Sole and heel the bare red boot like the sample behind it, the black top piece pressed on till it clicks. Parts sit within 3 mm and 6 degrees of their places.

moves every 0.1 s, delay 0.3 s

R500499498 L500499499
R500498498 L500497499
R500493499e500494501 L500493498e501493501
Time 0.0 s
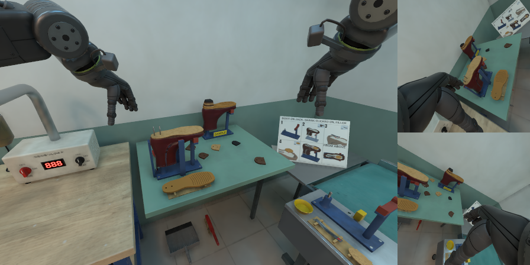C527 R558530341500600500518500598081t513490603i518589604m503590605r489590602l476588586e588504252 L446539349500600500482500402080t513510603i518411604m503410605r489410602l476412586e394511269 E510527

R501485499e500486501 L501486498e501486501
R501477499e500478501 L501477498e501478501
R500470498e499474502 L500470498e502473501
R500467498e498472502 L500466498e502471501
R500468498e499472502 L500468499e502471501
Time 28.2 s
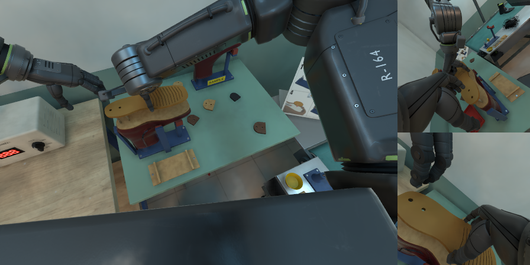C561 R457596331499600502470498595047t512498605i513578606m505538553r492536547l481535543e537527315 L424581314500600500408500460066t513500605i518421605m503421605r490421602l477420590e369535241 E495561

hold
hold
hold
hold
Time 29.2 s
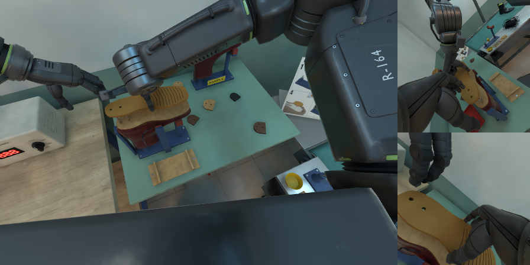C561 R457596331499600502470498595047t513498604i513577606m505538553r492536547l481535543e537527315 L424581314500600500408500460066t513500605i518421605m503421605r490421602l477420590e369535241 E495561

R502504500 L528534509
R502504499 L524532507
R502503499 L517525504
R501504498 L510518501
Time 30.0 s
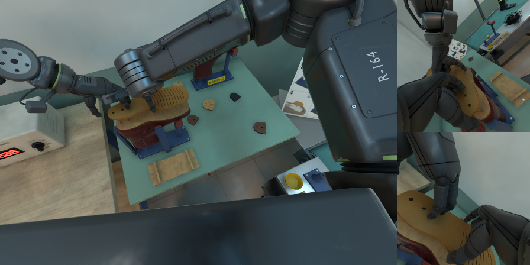C561 R458598331502600503467498594047t513498604i513577606m505538553r492536547l481535543e536528315 L434595318499600500408499460066t513500605i518421605m503421605r490421602l477420590e372530252 E495561

R502502499
L502500499
hold
hold
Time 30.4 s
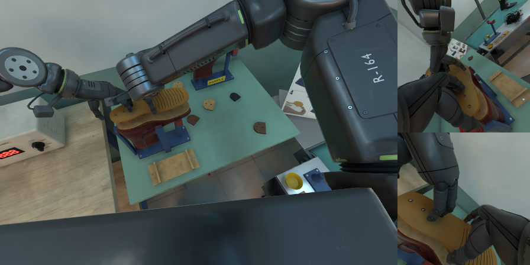C561 R458600331502600503467498594047t513498604i513577606m505538553r492536547l481535543e536529315 L434598318500600500409500459066t513500604i518421605m503421605r490421602l477420590e372531253 E495561

R501505499t499522500 L502505499
R501510499500499500500e497506501 L501511499
R501515499e495507501 L501516499
R501517499 L501518499
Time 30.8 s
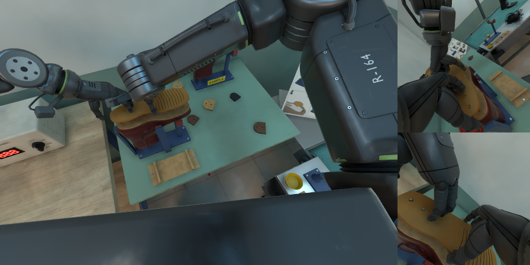C561 R458600331502600503467498594047t513498604i513577606m505538553r492536547l481535543e536529316 L434598318500600500409500459066t513500605i518421605m503421605r490421602l477420590e372531253 E495561

R502518499 L501519499
R502517499t499517501i500483500 L501518498
R502512498t500506501i500494501 L502514499
Rt500499500i500501500 L502509499
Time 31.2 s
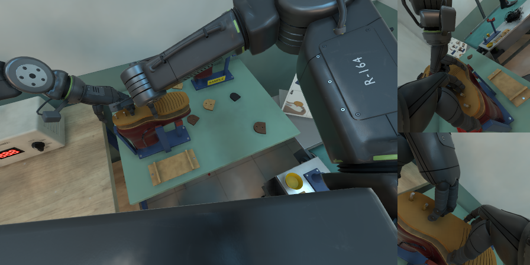C561 R458606331502600503466498594047t513498604i513577606m505538553r492536547l481535543e535532316 L434604318500600500409500459066t513500604i518421605m504421605r490421602l477420590e373532255 E495561

R502502499t500499500i500501500 L502505499
Rt500499500i500501500
Rt499498500i500501500
Rt499495500i500504500m500500501r500499501l500500501
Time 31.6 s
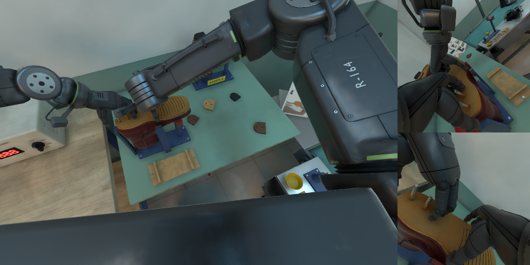C561 R458609331502600503466498594051t513496604i513580606m505538553r492536547l481535543e534534317 L434607319500600500409500459066t513500605i518421605m504422605r490421602l477420590e373533256 E495561

Rt499493498i500508498m500499504r500499504
Rt500496499m500498506r500499503l501498504 Lm500499501
Rm500499506r500499506l501497504
Ri500502499m500500505l501499504 Lm500498502
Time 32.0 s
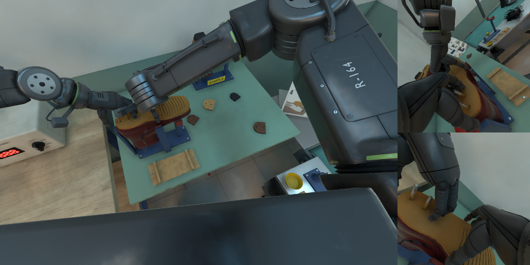C561 R458609331502600503466498594057t513492604i513584605m505538553r492535548l481535543e534534317 L434607319500600501409501459066t513500604i518421605m503422604r490421602l477420590e373533257 E495561

Rm500500504r500499504l500500503
Rl500500502
hold
Rl500500501
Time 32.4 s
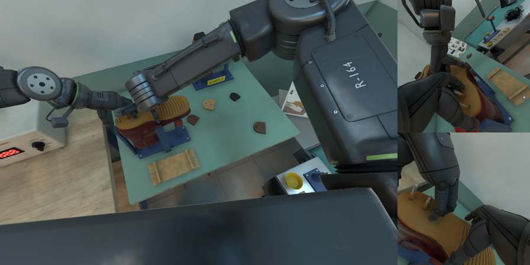C561 R458609331502600503466498594059t513489603i513586605m505537560r492534554l482533548e534534317 L434607319501600501409501459066t513500604i518421605m503422605r490421602l477420590e372533257 E495561

R500500499
Lm500497501
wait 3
R501492500 L501494499t500502500i500498500m500495501r500498500l500498499
R502482500 L501484499m500494501
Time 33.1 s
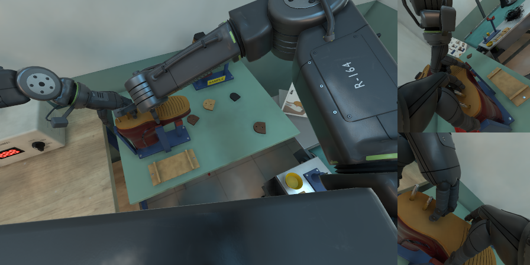C561 R458609331502600503466498594059t513489603i513585605m505536562r492533555l482533550e534534317 L434607319501600501409501459066t513500604i518421605m503422605r490421602l477420590e372533257 E495561

R502465500e505478495 L501467499
R504452502501501500500t500503501i500501500 L499450500t500498500i500501500m500501499r500501500l499500500
R513447515501507501500t500504501i500497501 L489438503500498500500t500498500i500502500m500502499
R524452531500513501500t500510502i500490502m500500498r500501499l501500499 L477433509500496500500m500503499
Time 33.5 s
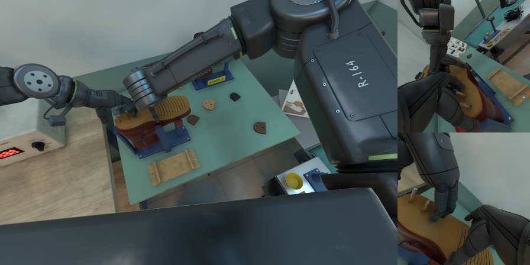C561 R458606331502600502466498594059t513489603i513585605m505536562r492533555l482533550e534533316 L434605319500600500409500459071t513502604i518420605m503417606r489419602l477420590e373533256 E495561

R537470548500519501500t500503501i499500500m500501500r500500501l501500500 L464435517500494500500t500497500i500502500m500499500
R545490558499522501500t500499500i500504499r500500501e526501502 L456439523500493500500t499500500i500501500m500502500
R550511560500522501500m500500501l500500501e524512505 L453447525500492500500t500501500i500499500m500502500
R552525558500521501500e521518506 L455454523500491500500t500501500i500499500
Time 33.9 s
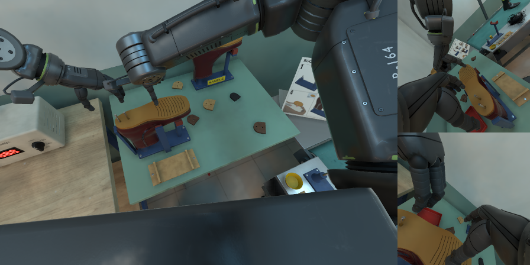C561 R462591338502600503474497597050t513496605i513579607m505536561r492534555l482533549e539525315 L430586321500600501410500457067t513500604i518421605m503419605r490420602l477421590e372530251 E495561

R551537553501519501500e518524507 L464464518500492500500
R550545549501518500500 L474474512500494500500
R547553543501516500500 L484484507500496501500
R544560538501514500500
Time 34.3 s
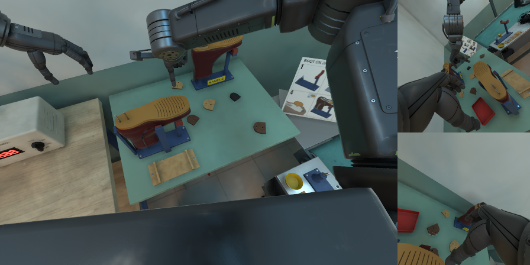C561 R478596358501600501500499600055t513493604i513586605m505537562r492534556l482533550e549529316 L414569328501600500415501448066t513500605i518421605m503421605r490421602l477421590e372527247 E495561

R541567532500511500500e504542506
R538571527501509500500e501546505
R534575522501507500500e497547503 L501499499e501498501
R530576517501506501500e495550501 Le501499503
